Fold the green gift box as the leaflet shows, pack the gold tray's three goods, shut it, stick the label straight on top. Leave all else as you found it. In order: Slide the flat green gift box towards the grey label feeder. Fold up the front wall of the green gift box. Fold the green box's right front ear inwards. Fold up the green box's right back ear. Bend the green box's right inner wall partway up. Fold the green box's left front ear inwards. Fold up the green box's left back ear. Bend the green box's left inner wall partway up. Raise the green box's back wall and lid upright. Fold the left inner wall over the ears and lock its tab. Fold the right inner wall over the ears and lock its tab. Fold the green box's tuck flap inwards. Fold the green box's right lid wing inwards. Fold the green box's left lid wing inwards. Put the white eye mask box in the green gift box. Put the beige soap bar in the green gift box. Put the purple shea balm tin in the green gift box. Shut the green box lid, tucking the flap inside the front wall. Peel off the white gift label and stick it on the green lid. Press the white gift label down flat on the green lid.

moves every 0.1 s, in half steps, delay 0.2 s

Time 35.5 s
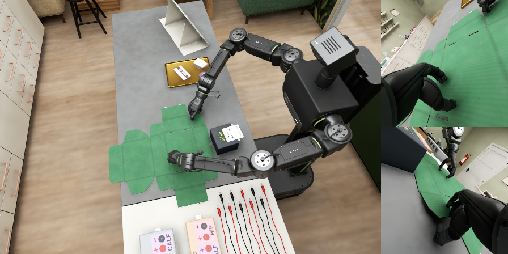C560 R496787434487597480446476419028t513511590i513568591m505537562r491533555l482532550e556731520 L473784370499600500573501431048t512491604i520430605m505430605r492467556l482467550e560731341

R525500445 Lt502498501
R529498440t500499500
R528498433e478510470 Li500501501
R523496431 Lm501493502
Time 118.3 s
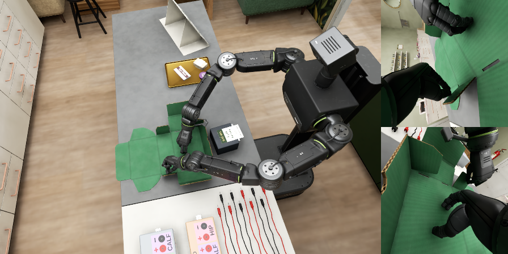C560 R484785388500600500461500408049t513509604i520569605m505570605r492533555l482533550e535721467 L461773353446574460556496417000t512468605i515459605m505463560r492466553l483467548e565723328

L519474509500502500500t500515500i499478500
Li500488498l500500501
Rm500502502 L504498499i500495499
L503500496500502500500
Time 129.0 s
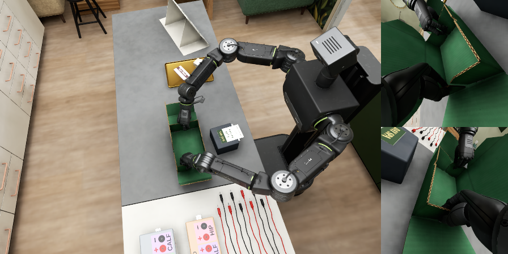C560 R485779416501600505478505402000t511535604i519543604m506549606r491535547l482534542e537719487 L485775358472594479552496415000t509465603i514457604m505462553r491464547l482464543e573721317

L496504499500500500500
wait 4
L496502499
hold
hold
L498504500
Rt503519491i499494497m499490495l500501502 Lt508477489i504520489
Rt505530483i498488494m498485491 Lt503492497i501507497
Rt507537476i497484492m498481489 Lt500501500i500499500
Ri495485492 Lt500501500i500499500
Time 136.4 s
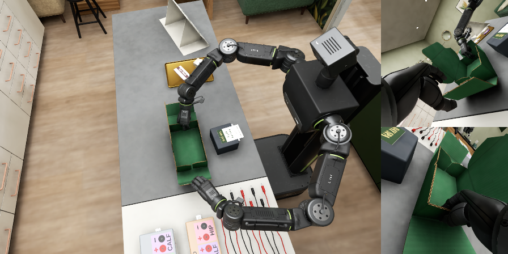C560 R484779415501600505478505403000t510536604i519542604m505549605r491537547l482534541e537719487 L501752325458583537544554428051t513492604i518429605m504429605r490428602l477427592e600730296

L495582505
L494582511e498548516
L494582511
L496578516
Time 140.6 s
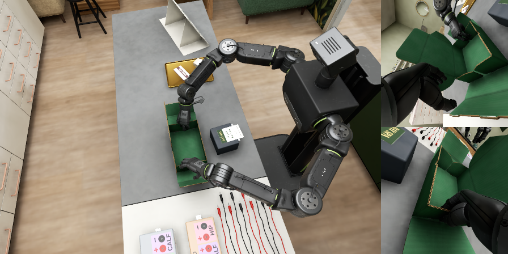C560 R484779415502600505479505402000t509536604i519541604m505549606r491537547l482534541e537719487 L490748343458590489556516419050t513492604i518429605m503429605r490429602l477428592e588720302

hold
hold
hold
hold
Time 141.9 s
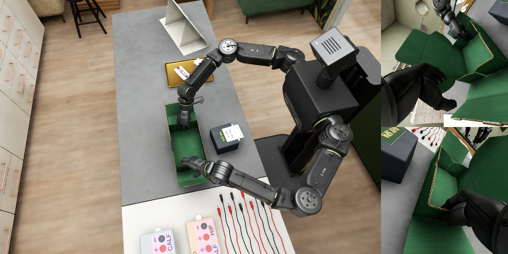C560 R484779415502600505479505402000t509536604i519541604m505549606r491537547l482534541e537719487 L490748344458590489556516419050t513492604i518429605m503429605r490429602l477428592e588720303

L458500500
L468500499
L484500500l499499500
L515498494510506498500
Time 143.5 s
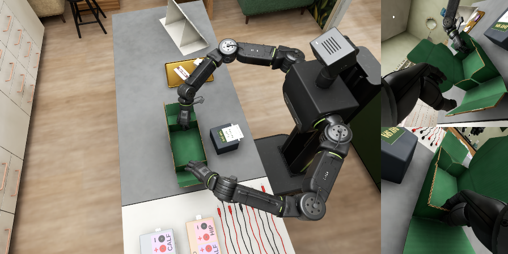C560 R484779415502600505479505402000t509536604i519541604m505549606r491537547l482534541e537719487 L496746340462592511548530417050t513492604i518429605m503429605r490429602l477427592e592725300

L532542383551504512500
L522558418537502510500
L511572457
L501584490
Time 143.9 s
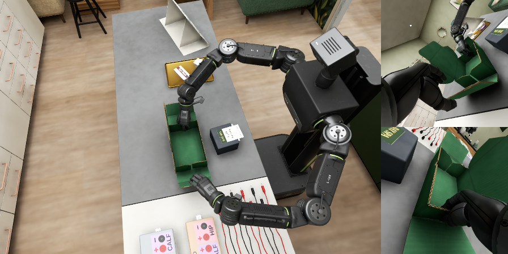C560 R484779415502600505479505402000t509536604i519541604m505549606r491537547l482534541e537719487 L500750326459585531544549425050t513492604i518429605m503429605r490429602l477427592e599732297

L499592506
L498594512
L498590516e494536513
L494566529e492524511
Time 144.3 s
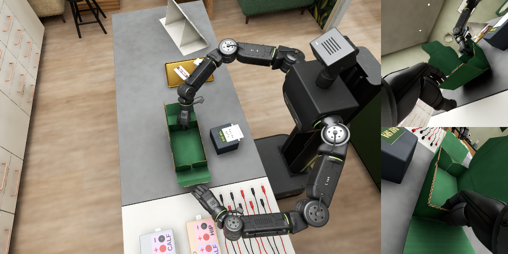C560 R484779415502600505479505402000t509536604i519541604m505549606r491537547l482534541e537719487 L501762321457581539542557429050t513492604i518429605m503429605r490429602l477427592e600739298

L492538541500502500500
L490516553
L487506557
L487504559
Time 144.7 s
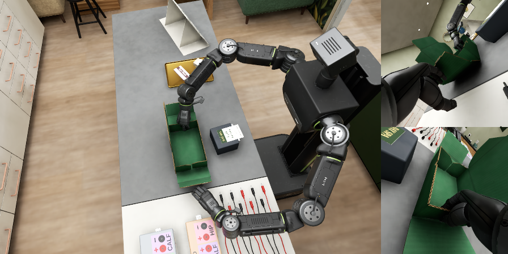C560 R484779415502600505479505402000t509536604i519541604m505549606r491537547l482534541e537719487 L501773324457581539542557429050t513492604i518429605m503429605r490429602l477427592e599744300

L487500559498502500500
L488486555500506500500
L488468553500510500500
L488456555500514500500
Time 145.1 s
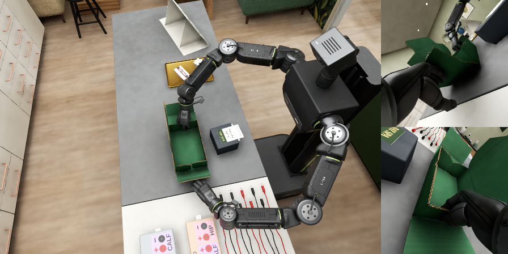C560 R484779415502600505479505402000t509536604i519541604m505549606r491537547l482534541e537719487 L499774333457581540541557429050t513492604i518429605m503429605r490429602l477427592e598745301

L487452561500516500500e468476509
L486456567500518500500e463478515
L484462568500520500500
L488474553
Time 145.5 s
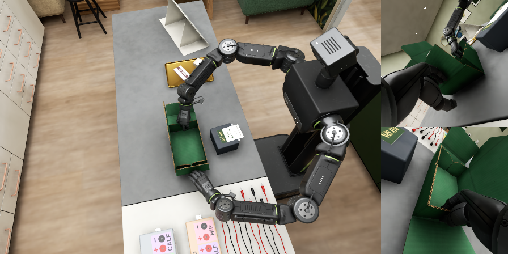C560 R484779415502600505479505402000t509536604i519541604m505549606r491537547l482534541e537719487 L498768341459581542537557426049t513492604i517430605m503429605r490429602l477427592e595743302

Li500497500
hold
Li501496500
Li501495500
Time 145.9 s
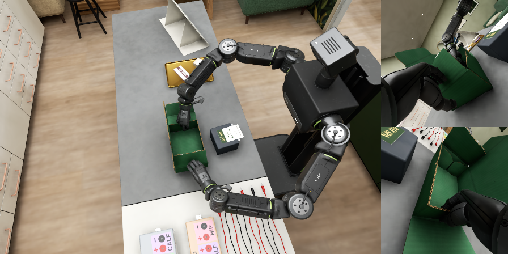C560 R484779415502600505478505402000t509536604i519541604m505549606r491537547l482534541e537719487 L496763350463581546531557424049t513492604i517432605m503429605r490429602l477427592e590741305

hold
hold
Li500495500
L497502506t500501500i500494500m501499500r500499500
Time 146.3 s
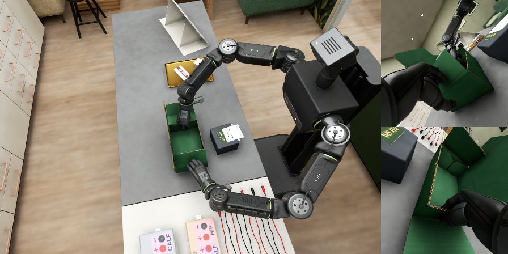C560 R484779415502600505478505402000t509536604i519541604m505549606r491537547l482534541e537719487 L496763350463581546530557424049t513492604i518431605m503429605r490429602l477427592e589741305

L496502516508504501500
L492502529516508504500t500502500i501494500m500498500l500499500
L490504539521510507500
L489506545523512508500t500503500i501493500m500498500r500498500l500498500
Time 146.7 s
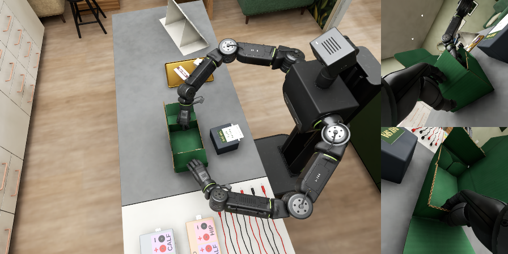C560 R484779415502600505479505402000t509536604i519541604m505549606r491537547l482534541e537719487 L496763351463581546530558424051t513492604i517428605m504429605r490428602l477427592e589741305

L489514549517514507500t500503500i501492500m500497500r500497500l500498499
L488522551508514501500l500498499
L489524545492510497500
L491522535477506492500t500501500i500499500r500499500l501500500
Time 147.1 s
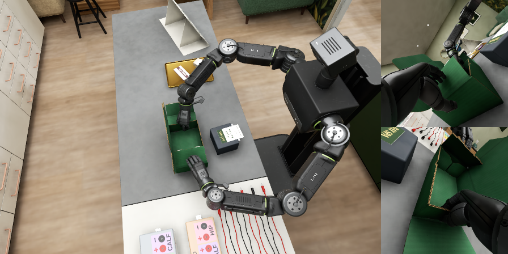C560 R484779415502600505479505402000t509536604i519541604m505549606r491537547l482534541e537719487 L495764357464573558523567429057t512495604i518423605m503426605r490426602l477425592e586746309

L492520525469502491500i500501500
R501522504 L495518519463502490500t500499500m500501501r500501500
R499512504 L495518517461500490500t500499500i499505500l499500500
R499502504 L496518514459500490500i499505500m500502501r500502500l499501501
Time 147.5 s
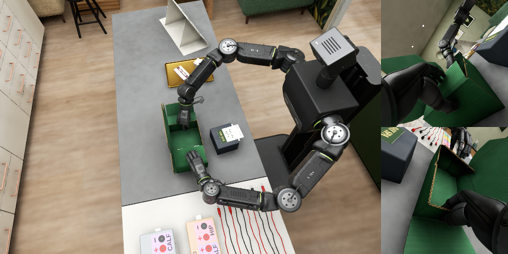C560 R484779415502600505478505403000t509536604i519541604m505549606r491537547l482534541e537719487 L494767363468578554521561424062t512497604i518420605m503425604r490425602l477424591e582745312

R497500504 L496516512459500488500t501499500i500506500
L497514508459500490500t501491500i500503500m500502500r500504500l500504500
L497512504463500492500
L500514502468498495500t501490500i500503500m500504500r500504500l500504500
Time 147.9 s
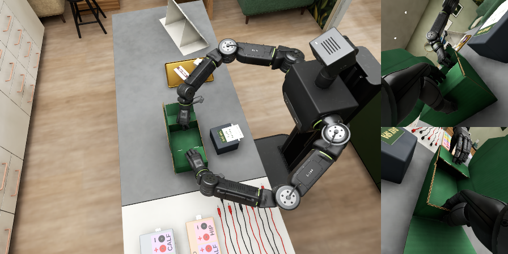C560 R484779416503600505479506403000t509536604i519542604m505549605r491537547l482534541e537719487 L493770364473589536523543413059t512497604i517425605m503427605r490426602l477425592e580740312

R504504503 L500514502472498498500i500505500m500505500r500504500l500503500
L500514500474498500500t500494500i500506500m501506500
L500514500476500500500t500494500m501506500r500503500l500503500
L500516500476500500500i500505500m500505499r500503500l500503500
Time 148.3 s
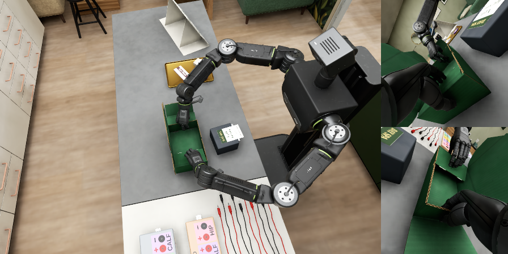C560 R484779416504600506479506403000t509536604i519542604m505549605r491537547l482534542e537719487 L493772364476595519525525407050t513490604i518427605m503428605r490431602l477430592e578735313

L500516500481498503500t500494499m500505499r500503500l500503500e493484503
L500520498485498506500t500494499i500504500r500503500l500503500
L501522496489498508500t500494499i500504500m500504500r500503500
L501524496492498511500t500494500i500504500m500504500l500502500
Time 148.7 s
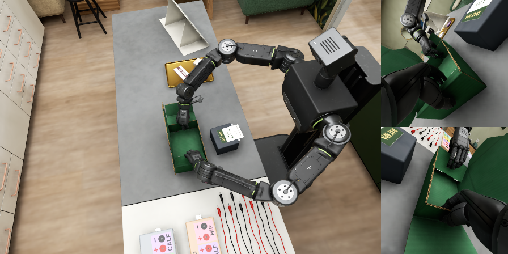C560 R484779416504600505479506403000t509536604i519542604m505549605r491537547l482534542e537719487 L493774364475597506525513404043t512488604i518432605m503433605r490435602l477434592e577732314

L501524494496496514500t501494500r500502500l500502500
L501520494500496514500t501494500i500504500m500503500r500502500l500503500
L501516492504494515500t501492499i500504500m500504500r500503500
L501512492506494515500t501492499i500505500m500504500l500503500
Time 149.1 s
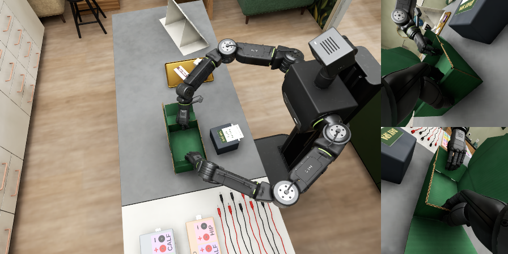C560 R484779416504600505479506403000t509536604i519542604m505549605r491537547l482534542e537719487 L492777363470595501526509404036t512484604i518435605m503437604r490438602l477436592e578732312

L501510492506494513500t501491498i500506499m500505499r500503500
L501506492508494511500t501490498i500506499m500505499r500504500l500503500
L501504492509494509500t501490498i500506499m500505499
L501502492511494510500t501490498m500505500r500504499l500502500
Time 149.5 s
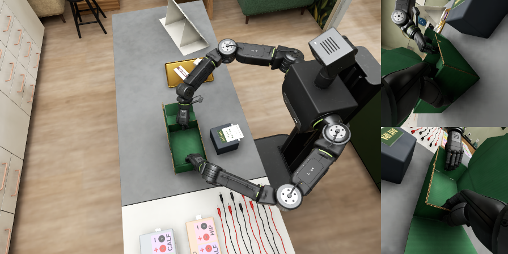C560 R484779416504600505479506403000t509536604i519542604m505549605r491537547l482534542e537719487 L492779362463593502528513405027t512479604i518439605m504440604r490440602l477440592e581734310

L501500492511494510500t502489498i500505499m500505500r500505498l500502500
L501500492509496509500t502488498i499506499m500506499l500502500
L501500494507496507500t502486497i499507499m500508498l500503500
Lt503485496i499508498m500509497l500501500
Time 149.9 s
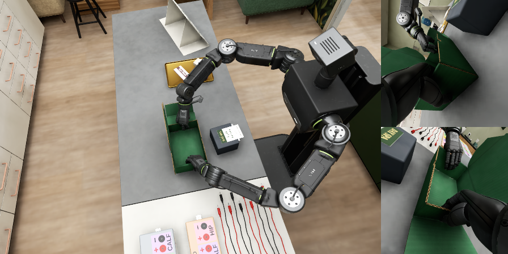C560 R484779416504600505479506403000t509536604i519542604m505549605r491537547l482534542e537719487 L492780361458591505530519407021t512476603i518443605m504442605r490442603l477442592e584736308

L501500496t503483495i500510497m500510497l500502500
Lt504482494m500510497
Lt504481494i500510497r500506498
Lt504480493m500511496
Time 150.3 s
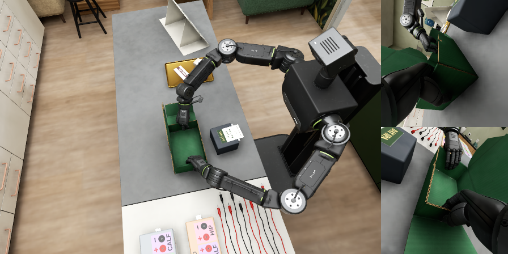C560 R484779416504600505479506403000t509536604i519542604m505549605r491537547l482535542e537719487 L492779360455589507530522407020t511475604i517444605m503442605r490442602l477442592e585737307

Lt504479492i499511497
Lt505478492
Lt505477491i499512496l501503499
Rt509536476i496484491
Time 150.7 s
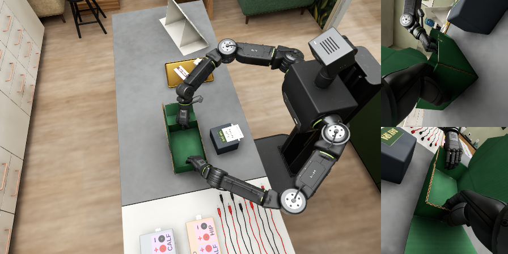C560 R484779416504600506479506402000t509536604i519542604m505549605r491537547l482535542e537719487 L492779360455589507530523407019t511475604i518444605m503443606r489442602l477442592e585737307

Lt505475490i500513496m501512496r501507498
Lt506474489i500514495m501513495l500502500
hold
Lt506472488i499515495r500507498
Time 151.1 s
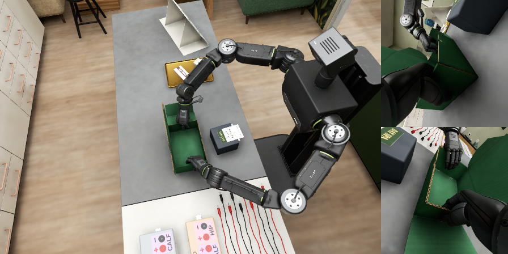C560 R484779416504600505479506402000t509536604i519542604m505549605r491537547l482535542e537719487 L492779360455589507530522407019t511474604i517444605m503443606r490442602l477442591e585737307

hold
Lt506470486i499516494m500514494
hold
Lt506469485r500507498l500503500
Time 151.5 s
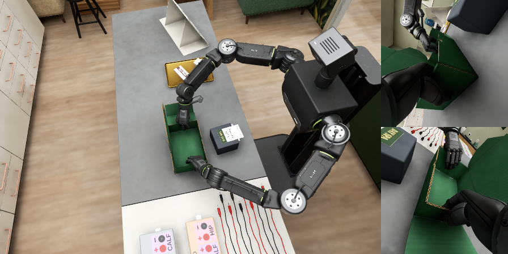C560 R484779416504600505479506402000t509536604i519542604m505549605r491537547l482535542e537719487 L492779360455589507530523407018t512474604i518445605m504443606r490442602l477442592e585737307

hold
Lt506469484i500513495r501507498l500504499
hold
hold
